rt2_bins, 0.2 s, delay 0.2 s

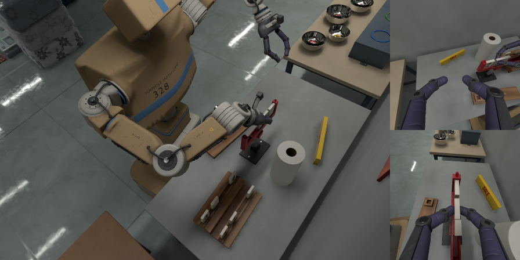R 456 85 870, 16 68 -72, 98 -18 5, 2, tips 0 -7 145, 0 12 146. L 421 298 981, 66 -25 -71, -35 -94 0, 28, tips 0 23 146, 0 -22 146. Base. Camera 625 -515 1706, -36 42 -83, 84 53 -10

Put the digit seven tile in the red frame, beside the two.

0 127 128 129 128 128 128 242 128 119 131 128 142 133 128 128 128 128 128 128 198 128 128 128 128 128 128 128 128 128
